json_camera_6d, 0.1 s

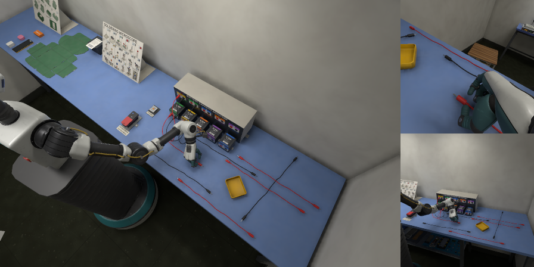R -9 167 1259, 40 57 72, -37 82 -44, 12, tips 17 28 107, 17 67 108, 7 43 74, -10 40 66, -21 39 60. Base. Camera 1207, -3 -49 -87
{"arm": {"position": [-0.009, 0.167, 1.259], "rotation": [0.836, 0.088, -0.541, -0.372, 0.816, -0.442], "gripper": 0.012, "thumb": [0.017, 0.028, 0.107], "index": [0.017, 0.067, 0.108], "middle": [0.007, 0.043, 0.074], "ring": [-0.010, 0.040, 0.066], "little": [-0.021, 0.039, 0.060]}, "base": [0.000, 0.000, 0.000]}

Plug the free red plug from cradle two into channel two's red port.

{"arm": {"position": [-0.005, 0.184, 1.270], "rotation": [0.796, 0.159, -0.584, -0.467, 0.775, -0.426], "gripper": 0.012, "thumb": [0.017, 0.028, 0.107], "index": [0.017, 0.067, 0.108], "middle": [0.007, 0.043, 0.074], "ring": [-0.010, 0.040, 0.065], "little": [-0.021, 0.039, 0.060]}, "base": [0.000, 0.000, 0.000]}
